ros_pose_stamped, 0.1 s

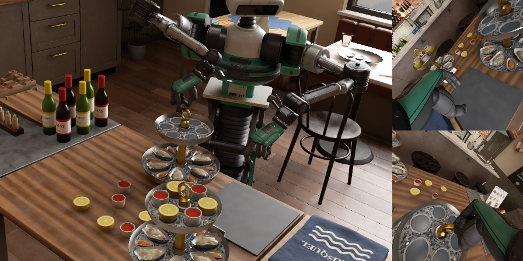R 432 -155 290, 3 -4 -100, 57 -82 5, 0, tips 21 44 80, 17 47 124, 6 44 74, -10 40 66, -22 39 60. L 542 144 220, -1 0 -100, -65 76 1, 50, tips 15 -14 125, 24 -79 125, 6 -79 125, -10 -40 66, -21 -39 60. Base. Camera 2010 170 1061, -87 -15 -46, -21 97 9
right_pose: {position: {x: 0.4315, y: -0.1550, z: 0.2901}, orientation: {x: 0.955, y: 0.297, z: 0.009, w: 0.025}}
right_gripper: {position: 0.0000}
right_thumb: {thumb_x: 0.0212, thumb_y: 0.0439, thumb_z: 0.0803}
right_index: {index_x: 0.0174, index_y: 0.0467, index_z: 0.1240}
right_middle: {middle_x: 0.0058, middle_y: 0.0438, middle_z: 0.0740}
right_ring: {ring_x: -0.0101, ring_y: 0.0402, ring_z: 0.0658}
right_little: {little_x: -0.0225, little_y: 0.0388, little_z: 0.0600}
left_pose: {position: {x: 0.5423, y: 0.1437, z: 0.2196}, orientation: {x: 0.347, y: -0.938, z: -0.004, w: 0.003}}
left_gripper: {position: 0.0503}
left_thumb: {thumb_x: 0.0147, thumb_y: -0.0139, thumb_z: 0.1246}
left_index: {index_x: 0.0237, index_y: -0.0795, index_z: 0.1253}
left_middle: {middle_x: 0.0063, middle_y: -0.0789, middle_z: 0.1249}
left_ring: {ring_x: -0.0098, ring_y: -0.0403, ring_z: 0.0658}
left_little: {little_x: -0.0212, little_y: -0.0391, little_z: 0.0597}
base: {forward: 0.0000, left: 0.0000, turn_left: 0.000}

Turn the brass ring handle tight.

right_pose: {position: {x: 0.4134, y: -0.1475, z: 0.2907}, orientation: {x: 0.955, y: 0.297, z: 0.008, w: 0.025}}
right_thumb: {thumb_x: 0.0205, thumb_y: 0.0444, thumb_z: 0.0803}
right_index: {index_x: 0.0169, index_y: 0.0479, index_z: 0.1248}
right_middle: {middle_x: 0.0058, middle_y: 0.0438, middle_z: 0.0739}
right_ring: {ring_x: -0.0101, ring_y: 0.0402, ring_z: 0.0657}
right_little: {little_x: -0.0225, little_y: 0.0388, little_z: 0.0599}
left_pose: {position: {x: 0.5417, y: 0.1436, z: 0.2197}, orientation: {x: 0.347, y: -0.938, z: -0.004, w: 0.003}}
left_gripper: {position: 0.0507}
left_thumb: {thumb_x: 0.0148, thumb_y: -0.0135, thumb_z: 0.1241}
left_index: {index_x: 0.0236, index_y: -0.0788, index_z: 0.1256}
left_middle: {middle_x: 0.0062, middle_y: -0.0790, middle_z: 0.1248}
left_ring: {ring_x: -0.0098, ring_y: -0.0396, ring_z: 0.0652}
left_little: {little_x: -0.0209, little_y: -0.0391, little_z: 0.0597}
base: {forward: 0.0000, left: -0.0001, turn_left: 0.000}
